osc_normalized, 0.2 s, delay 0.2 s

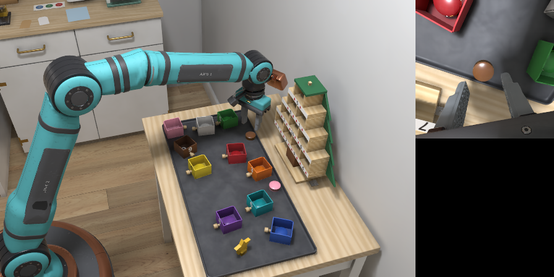R 831 239 69, 0 0 -100, -62 78 0, 44. Camera 487 -849 1050, 13 72 -68, 98 -18 -1

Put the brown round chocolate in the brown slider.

[0.000, 0.000, 0.000, 0.000, 0.004, 0.005, 0.20]
